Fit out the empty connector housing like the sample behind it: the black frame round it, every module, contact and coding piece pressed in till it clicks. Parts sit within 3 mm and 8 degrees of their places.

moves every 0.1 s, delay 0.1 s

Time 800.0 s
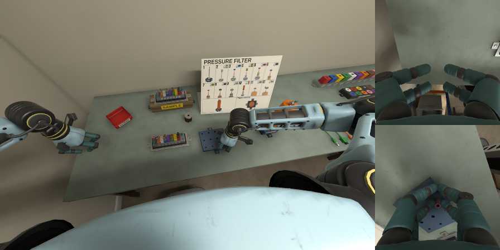C558 R541648310500600500460500408000t519493631i519506632m481513631r481489631e607559290 L395623296500600500598500520020t519518609i519482609m481482609r481518609e369552225 E489558

R501496499
R501492499
R500488499
R499484499t500503499e503491499
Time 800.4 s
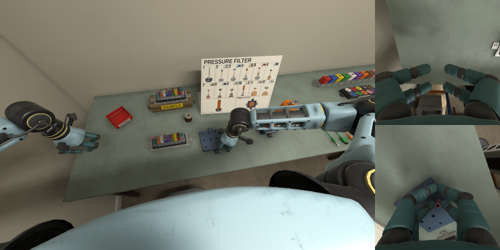C558 R541646310500600500460500408000t519493631i519506631m481512632r481489632e608559289 L395623296500600500598500520020t519518609i519482609m481482609r481518609e369552225 E489558

R493478498
R482474496i500495498
R461478491
R440487486t500503499
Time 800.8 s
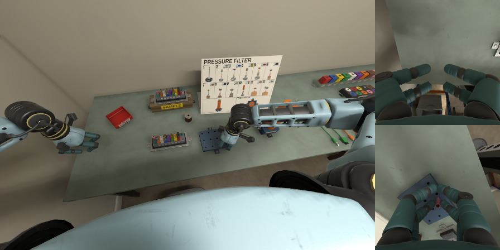C558 R538639310500600500460500408000t519493631i519506631m481512632r481489632e606556292 L394622296500600500598500520020t519518609i519482609m481482609r481518609e369552226 E489558

R425494483500500500500
R419498482t500502499e428513551
R423499482e429511542
R433499483
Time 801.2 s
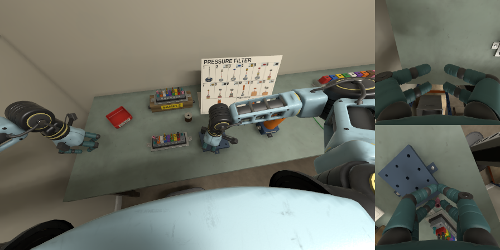C558 R515637305501600500460500408000t519493631i519506631m481512632r481489632e585560308 L395623296500600500598500520020t519518609i519482609m481482609r481518609e369552225 E489558

R448499485
R463500489
R478500493
Ri500496498
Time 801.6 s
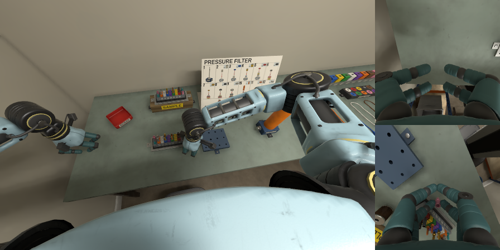C558 R499637300501600500460500408000t519493631i519506631m481512632r481489632e571563313 L395623296500600500598500520020t519518609i519482609m481482609r481518609e369552225 E489558

hold
hold
hold
R500500507
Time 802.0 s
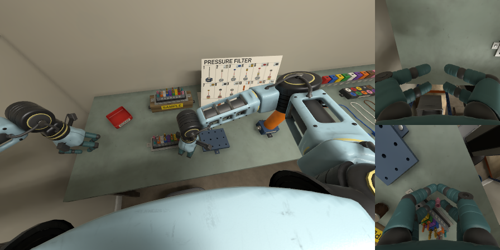C558 R497637300500600500460500408000t519493631i519506631m481512632r481489632e570563313 L395623296500600500598500520020t519518609i519482609m481482609r481518609e369552225 E489558

R498500515
R497499526
R496499533
R496500535
